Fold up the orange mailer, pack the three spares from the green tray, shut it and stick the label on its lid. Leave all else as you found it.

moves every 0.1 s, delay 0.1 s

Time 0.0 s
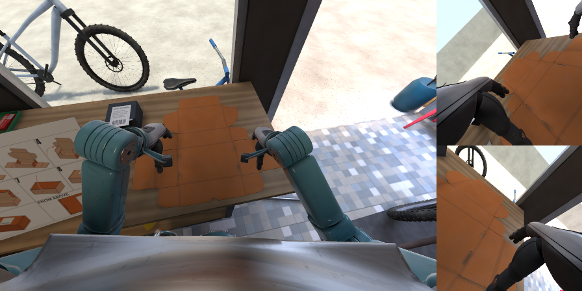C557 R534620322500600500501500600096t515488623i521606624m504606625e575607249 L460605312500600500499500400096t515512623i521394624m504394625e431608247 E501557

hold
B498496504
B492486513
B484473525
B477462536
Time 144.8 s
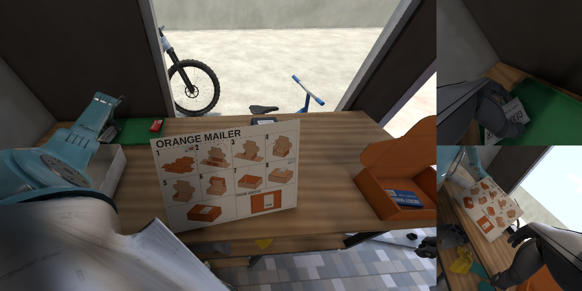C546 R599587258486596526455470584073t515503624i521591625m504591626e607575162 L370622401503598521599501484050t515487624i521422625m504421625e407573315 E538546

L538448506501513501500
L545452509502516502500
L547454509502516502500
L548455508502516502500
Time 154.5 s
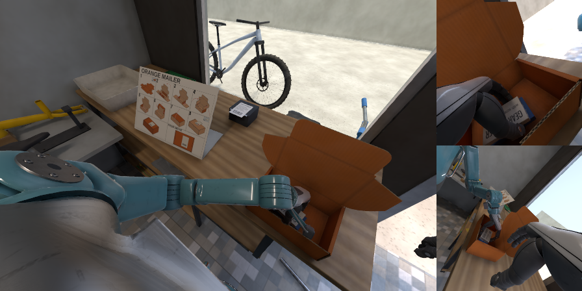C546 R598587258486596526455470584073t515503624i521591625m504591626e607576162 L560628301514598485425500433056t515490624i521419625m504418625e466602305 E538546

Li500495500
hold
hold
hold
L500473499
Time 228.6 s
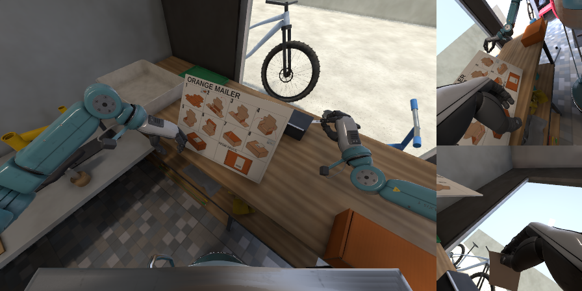C552 R592597354496549587498413549000t515539624i522550626m505553624e631565245 L463604327500600500403500476031t515476625i521430625m504430625e394576273 E500552

B489481469
B485474458
B481469447
B477464439
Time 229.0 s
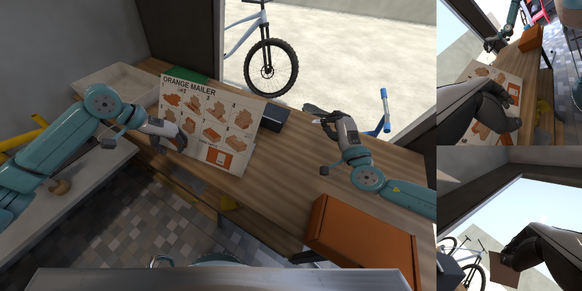C552 R592597354496549587498413549000t515539624i522550626m505553624e630565245 L463604327500600500403500476031t515476625i521430625m504430625e394576273 E500552

B474460432
B472458428
B471457426
B472457427
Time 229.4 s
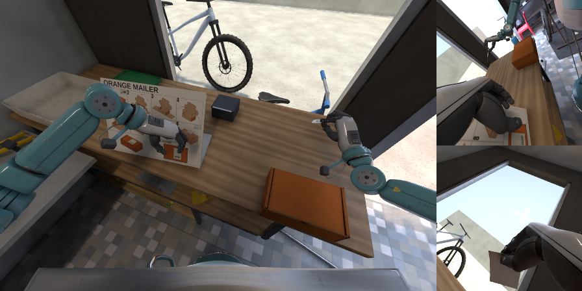C552 R592597354496549587498413549000t515539624i522550626m505553624e630565245 L463603327500600500403500476031t515476625i521430625m504430625e394576274 E500552

B473459429
B475462433
B478465440
B481470450
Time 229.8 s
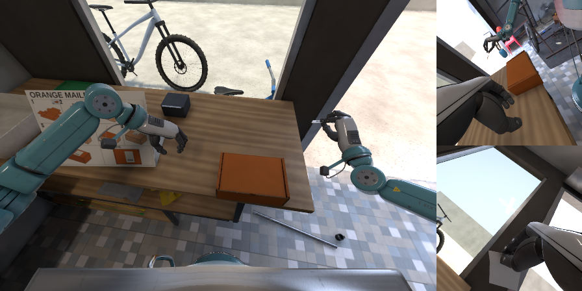C552 R592597354496549587498413548000t515539624i522550626m505553624e630565245 L463603327500600500403500476031t515476625i521430625m504430625e394576274 E500552

Rt502505499m500498499 B485476460
B490483471
B494491483
hold
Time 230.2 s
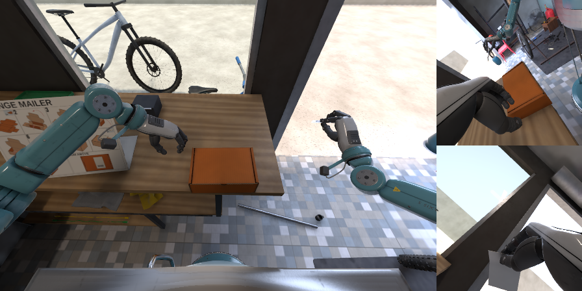C552 R592597354496548587498413548000t516539624i522550626m505553624e630565246 L463603327500600500403500476031t515476625i521430625m504430625e393576274 E500552

hold
hold
hold
hold
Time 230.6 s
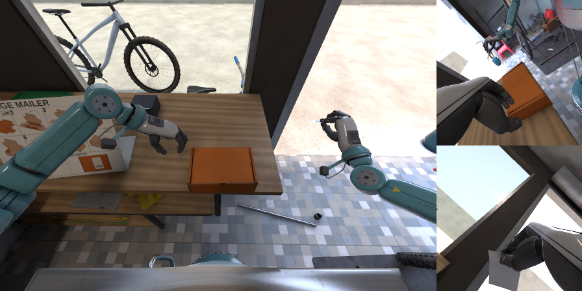C552 R592597354496549587498413549000t516539624i522550626m505553624e630565245 L463603327500600500403500476031t515476625i521430625m504430625e394576274 E500552

hold
hold
R478503491502494502500
R457506482505489505500
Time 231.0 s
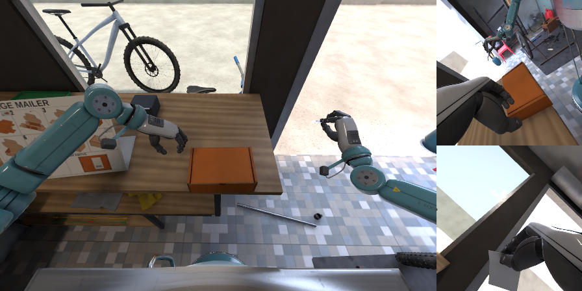C552 R589597353493548588497412548000t516539624i522550626m505553624e630566245 L463603327500600500403500476031t515476625i521430625m504430625e394576274 E500552

R447508478506486506500
R446508479506486506500
R446508479506485506500
R447507479506485506500
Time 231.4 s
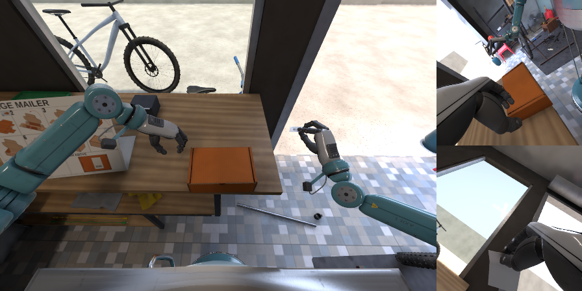C552 R565600343472538588497408539000t516539624i522550626m505553624e625575245 L463603327500600500403500476031t515476625i521430625m504430625e394576274 E500552

R447508479505485505500e486519507
R447508480505486505500
R447508480506486506500
R447508480506486506500
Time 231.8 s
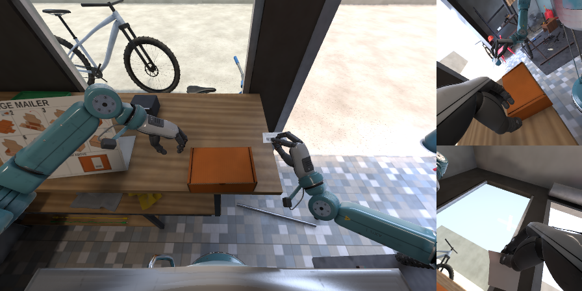C552 R542603334451528583497405531000t516539624i522550626m505553624e618584247 L463603327500600500403500476031t515476625i521430625m504430625e394576274 E500552

R447508480506485505500
R447508480505486505500
R447511480503490504500
R450513481502495502500
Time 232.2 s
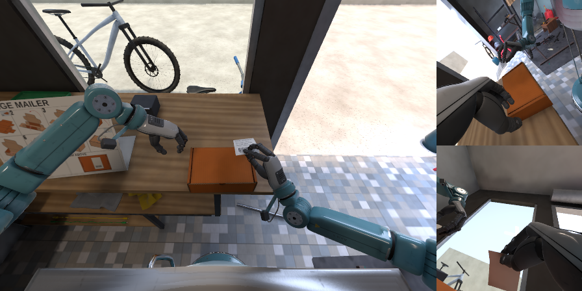C552 R519607325435518574499403523000t516539624i522550626m505553624e607594252 L463603327500600500403500476031t515476625i521430625m504430625e394576274 E500552

R466510487
R484505494500499500500
hold
R500500500
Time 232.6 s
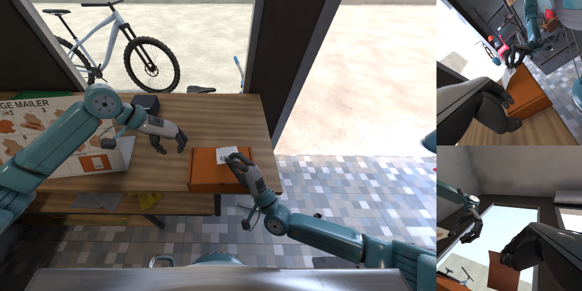C552 R509609321434517573500403522000t516539624i522550626m505553624e600598252 L463603327500600500403500476031t515476625i521430625m504430625e394576274 E500552

hold
R500500500
hold
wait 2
R499500501
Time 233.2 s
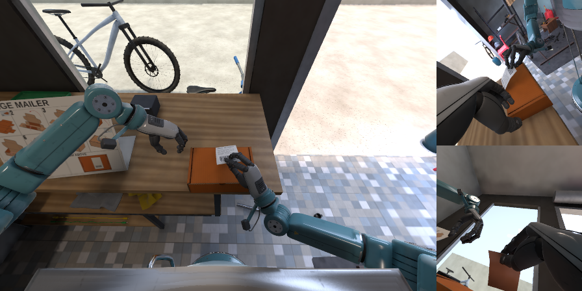C552 R509609321434517573499403523000t516539624i522550626m505553624e601598252 L463603327500600500403500476031t515476625i521430625m504430625e394576274 E500552

hold
hold
hold
R499505500496504502500 L521504506
R499509501493507503500 L541507512500501500500
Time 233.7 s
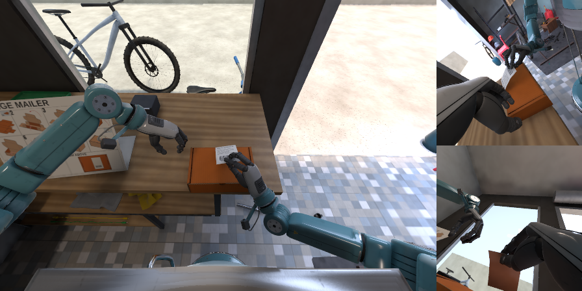C552 R509610322434517573500403523000t516539624i522550626m505553624e600599251 L464604327500600500403500476031t515476625i521430625m504430625e396577275 E500552

R500511501494506501500 L552508514
R500511500497503498500 L551509514500501500500
R499510498497501496500 L550509513
R500509497497499496500 L550509514501501500500
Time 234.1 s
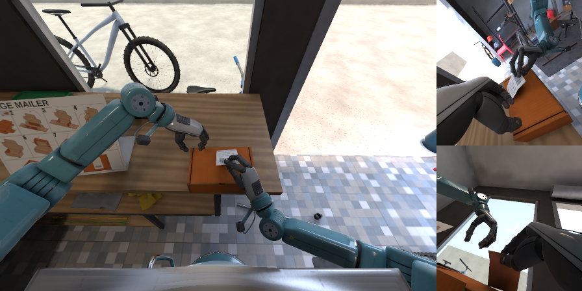C552 R509614322439523576502405530000t516539624i522550626m505553624e598601248 L485607333500600500402500478031t515476625i521430625m504430625e413580286 E500552

R501508497497499496500 L551509514501501500500
R500508496497499496500 L548510513
R500508496497500496500 L531514507
R500508496497500497500 L514520500
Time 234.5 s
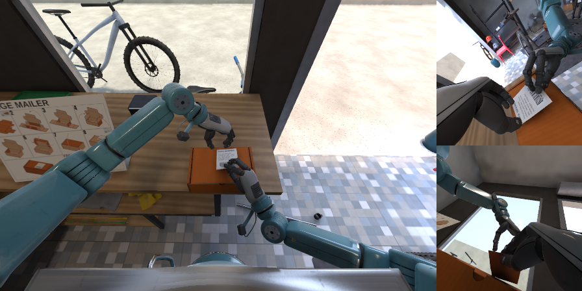C552 R509618320440530574496406534000t516539624i522550626m505553624e599600247 L505612339500600500402500479031t515476625i521430625m504430625e429580291 E500552

L504523497
L503523496500501500500
L503518498
R500500500 L501513499
